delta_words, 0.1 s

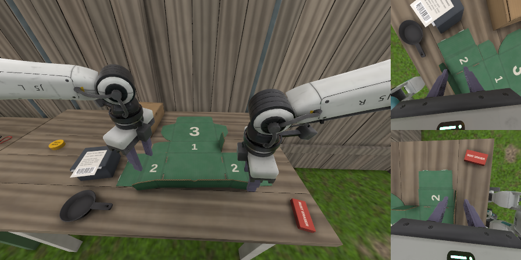R 169 368 222, 17 98 11, -14 14 -98, 50. L -172 346 277, -8 99 9, 30 -7 95, 50. Base. Camera 471, 0 62 78, 100 0 0

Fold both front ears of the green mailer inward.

R down 1 tipaway 0 L left 6 down 12 near 40 tipaway 3 ccw 18 tipleft 2 B500500500
